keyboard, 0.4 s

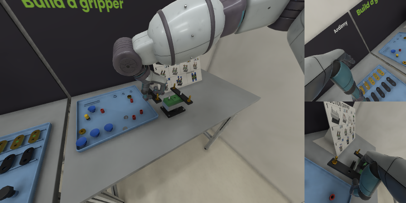R 12 325 393, -1 100 1, 86 1 51, 12, tips 24 34 133, 26 79 135, 9 55 79. L -618 84 112, 0 100 0, 26 0 -97, 119, tips 21 14 152, 30 -130 154, 6 -130 154. Base. Head -15 42. Camera 441, 0 67 75, 100 0 0

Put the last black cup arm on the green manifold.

R> d63 r25 s13 e2 x12
